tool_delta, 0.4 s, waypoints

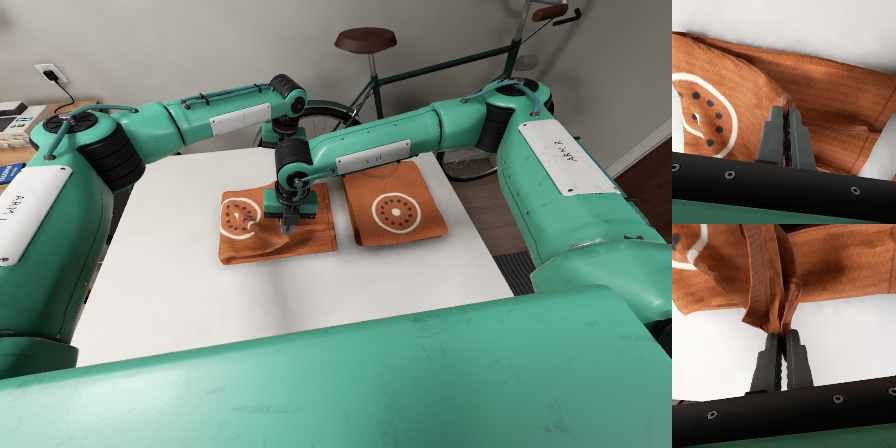R -120 506 323, -23 97 -4, 96 23 15, 6. L -162 504 549, -24 97 -4, 96 24 16, 4. Base. Head -9 56. Camera 647, 0 83 56, 100 0 0

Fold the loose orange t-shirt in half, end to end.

R501532504509500500498 L502532503508501501496 B500500500
